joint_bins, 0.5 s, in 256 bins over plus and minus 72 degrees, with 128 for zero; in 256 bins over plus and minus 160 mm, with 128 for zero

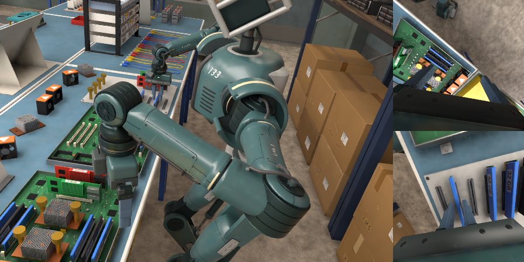R joints 74 109 -94 125 -96 71 -62, 249 -464 31, 0 1 -100, 98 -21 0, 19. L joints 103 85 -82 113 -80 109 -134, 351 408 219, 0 0 -100, -26 97 0, 110. Torso joints 368. Base. Camera 312 913 679, -16 -85 -50, -99 12 12

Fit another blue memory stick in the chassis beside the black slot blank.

128 128 129 128 128 129 128 0 128 128 128 128 128 128 128 255 128 128 128 128
